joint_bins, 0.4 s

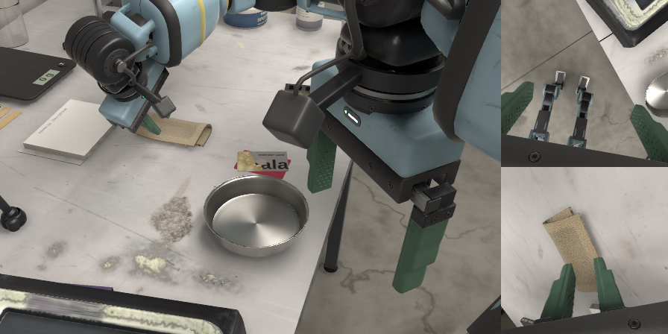R joints 119 64 -99 83 -100 112 -107, 452 -535 61, -40 -34 -85, 71 47 -52, 22. L joints 143 8 -88 88 116 -96 82, 431 -27 265, 0 0 -100, 0 -100 0, 110. Torso joints 404. Camera 647 211 567, -35 -70 -63, -90 44 1

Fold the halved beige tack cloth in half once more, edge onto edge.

135 138 129 126 143 120 172 52 129 128 129 127 128 127 128 255 126
